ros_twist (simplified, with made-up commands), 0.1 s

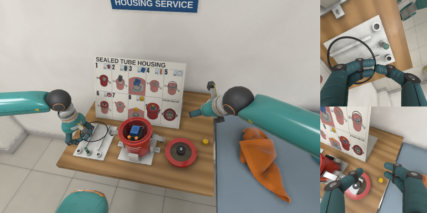R 527 -287 191, 53 23 -82, 40 -92 0, 47, tips 0 -33 146, 12 32 146, -12 31 146. L 448 189 57, 1 0 -100, -86 51 -1, 0, tips 0 11 129, 12 -5 132, -12 -6 131. Base. Camera 77 -198 702, 67 10 -74, 12 -99 -3

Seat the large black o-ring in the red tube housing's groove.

right_twist: {linear: {x: 0.000, y: 0.000, z: 0.000}, angular: {x: 0.00, y: 0.00, z: 0.00}}
right_gripper: {position: 0.048}
right_thumb: {thumb_x: 0.000, thumb_y: 0.000, thumb_z: 0.000}
right_index: {index_x: 0.000, index_y: 0.000, index_z: 0.000}
right_middle: {middle_x: 0.000, middle_y: 0.000, middle_z: 0.000}
left_twist: {linear: {x: 0.000, y: -0.043, z: 0.198}, angular: {x: 0.00, y: 0.01, z: 0.82}}
left_gripper: {position: 0.000}
left_thumb: {thumb_x: 0.000, thumb_y: 0.000, thumb_z: 0.000}
left_index: {index_x: 0.000, index_y: 0.000, index_z: 0.000}
left_middle: {middle_x: 0.000, middle_y: 0.000, middle_z: 0.000}
cmd_vel: {linear: {x: 0.000, y: 0.000}, angular: {z: 0.00}}
